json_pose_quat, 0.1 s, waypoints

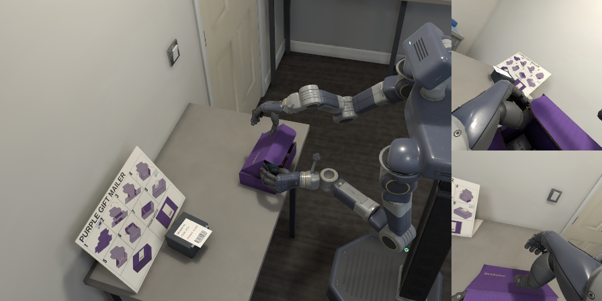R 571 -19 1098, 29 27 -92, 91 -36 18, 62, tips 15 9 125, 21 85 126, 4 85 125, -12 85 122, -28 87 109. L 534 96 992, 92 -36 -13, -38 -90 -23, 0, tips 16 -40 123, 20 -53 125, 4 -51 125, -12 -52 120, -28 -50 109. Base. Camera 163 1187 2377, 29 -61 -74, -94 -33 -9
{"right": {"position": [0.571, -0.019, 1.098], "rotation": [0.026, -0.801, -0.564, -0.201], "gripper": 0.062, "thumb": [0.015, 0.009, 0.125], "index": [0.021, 0.085, 0.126], "middle": [0.004, 0.085, 0.125], "ring": [-0.012, 0.085, 0.122], "little": [-0.028, 0.087, 0.109]}, "left": {"position": [0.534, 0.096, 0.992], "rotation": [0.046, 0.719, -0.223, 0.657], "gripper": 0.000, "thumb": [0.016, -0.040, 0.123], "index": [0.020, -0.053, 0.125], "middle": [0.004, -0.051, 0.125], "ring": [-0.012, -0.052, 0.120], "little": [-0.028, -0.050, 0.109]}, "base": [0.000, 0.000, 0.000]}

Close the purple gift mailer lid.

{"right": {"position": [0.567, -0.030, 1.094], "rotation": [0.101, -0.732, -0.669, -0.084], "gripper": 0.063, "thumb": [0.016, 0.008, 0.124], "index": [0.021, 0.086, 0.125], "ring": [-0.012, 0.086, 0.122], "little": [-0.028, 0.087, 0.110]}, "left": {"position": [0.533, 0.096, 0.991], "rotation": [0.045, 0.719, -0.224, 0.656], "thumb": [0.017, -0.069, 0.109], "index": [0.019, -0.028, 0.111], "middle": [0.005, -0.045, 0.122], "ring": [-0.012, -0.053, 0.120], "little": [-0.028, -0.051, 0.109]}}
